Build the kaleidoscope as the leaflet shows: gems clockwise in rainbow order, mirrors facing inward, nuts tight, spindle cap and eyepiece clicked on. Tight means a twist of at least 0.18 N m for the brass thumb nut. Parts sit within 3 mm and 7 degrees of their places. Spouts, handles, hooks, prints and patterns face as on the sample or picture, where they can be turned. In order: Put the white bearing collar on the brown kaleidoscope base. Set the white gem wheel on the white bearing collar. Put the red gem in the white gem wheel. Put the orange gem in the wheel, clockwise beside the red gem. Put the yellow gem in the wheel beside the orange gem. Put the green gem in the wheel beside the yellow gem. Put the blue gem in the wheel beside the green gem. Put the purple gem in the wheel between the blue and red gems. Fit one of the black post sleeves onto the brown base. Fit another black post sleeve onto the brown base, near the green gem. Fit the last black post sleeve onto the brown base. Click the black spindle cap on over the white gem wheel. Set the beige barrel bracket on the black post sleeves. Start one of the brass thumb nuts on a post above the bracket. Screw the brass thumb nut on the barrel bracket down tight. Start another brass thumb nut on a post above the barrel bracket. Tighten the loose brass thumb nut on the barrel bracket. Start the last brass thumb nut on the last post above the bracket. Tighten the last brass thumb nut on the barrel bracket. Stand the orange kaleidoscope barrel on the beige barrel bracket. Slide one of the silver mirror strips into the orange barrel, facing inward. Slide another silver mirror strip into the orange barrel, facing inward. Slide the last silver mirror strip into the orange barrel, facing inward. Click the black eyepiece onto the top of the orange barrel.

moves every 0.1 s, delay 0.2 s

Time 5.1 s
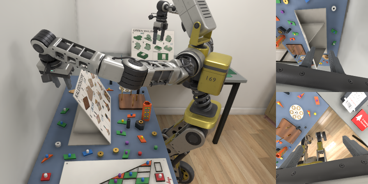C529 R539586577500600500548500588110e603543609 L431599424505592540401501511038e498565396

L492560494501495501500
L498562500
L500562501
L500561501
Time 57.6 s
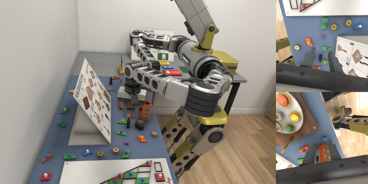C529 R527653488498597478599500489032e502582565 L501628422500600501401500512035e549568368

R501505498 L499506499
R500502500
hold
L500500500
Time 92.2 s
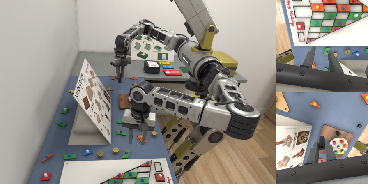C529 R483629521499600500578500562018e515566587 L508632390500600500401500511035e573575359

R505504487
R502505494
hold
hold
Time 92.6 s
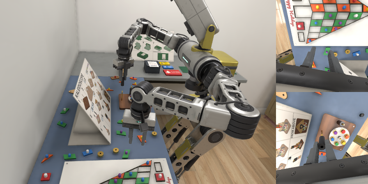C529 R487629511500600501578500562018e511563579 L508632390500600500401500511035e573575359

hold
hold
R500509500
R500518500
R500519500
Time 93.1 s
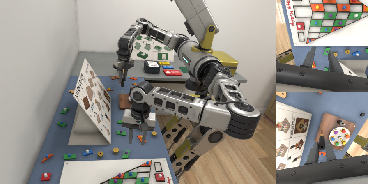C529 R487630511500600500578500562018e510564579 L508632390500600500401500511035e573575359

R500515500
R500512500500500501500
R500510500
R500509500
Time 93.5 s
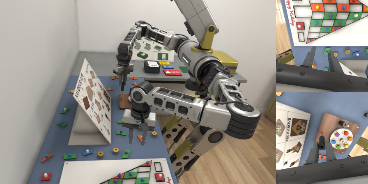C529 R487637511500600500578500563018e509567578 L508632390500600500401500511035e573575359

R500507500
R500504500
hold
hold
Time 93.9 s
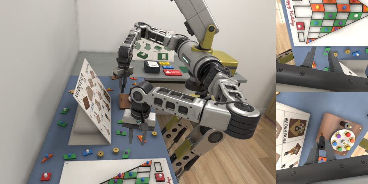C529 R487641511500600500578500563018e509569578 L508632390500600500401500511035e573575359

hold
R500507500
R500516500
R500522500
R500523500
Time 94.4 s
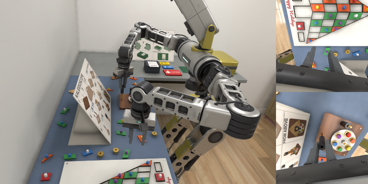C529 R487642511499600500578500563018e509570578 L508632390500600500401500511035e573575359

R500520500
R500516500
R500510500e499502498
R500506500e499499498
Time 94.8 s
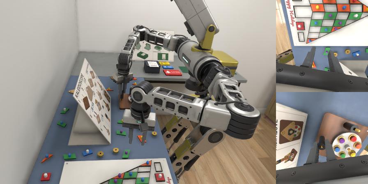C529 R487651511500600500578500563018e508574577 L508632390500600500401500511035e573575359

hold
hold
hold
R500500500
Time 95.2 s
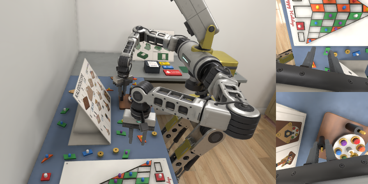C529 R487654511499600500578500563018e507575576 L508632390500600500401500511035e573575359

R500500500500500500510
hold
hold
hold
R500498500
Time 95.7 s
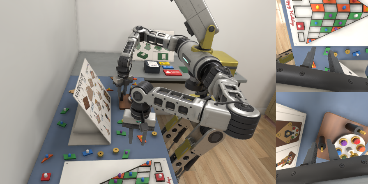C529 R487654511499600500578500563028e507575576 L508632390500600500401500511035e573575359

R500491500
R500482501
R500473506
R501468514
R502471530
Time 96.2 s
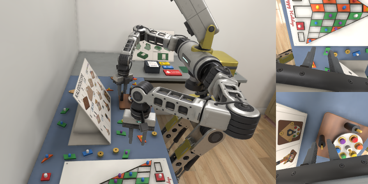C529 R487650511499600500578500563028e508573577 L508632390500600500401500511035e573575359

R505478546
R512486554500501499500
R520493553
R532500545500501500500e545506540
